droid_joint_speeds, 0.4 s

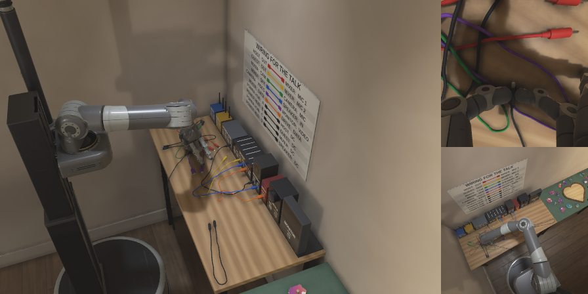R joints 19 89 60 95 104 -73 -15, 570 221 7, 5 -4 -100, 39 -92 6, 4, tips 0 -17 158, 30 109 170, 0 11 159, -30 112 167. Torso joints 929. Base. Camera 155 -1349 1382, 26 72 -64, 94 -35 -1

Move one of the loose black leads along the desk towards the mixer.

[0.14, -0.14, 0.03, 0.24, -0.05, 0.06, 0.03, 1.00, 0.000, 0.000, 0.000, 0.000, -0.016, 0.009, 0.000, -0.003, -0.001, 0.000, 0.000, 0.000, 0.000, 0.000, 0.000, 0.000]
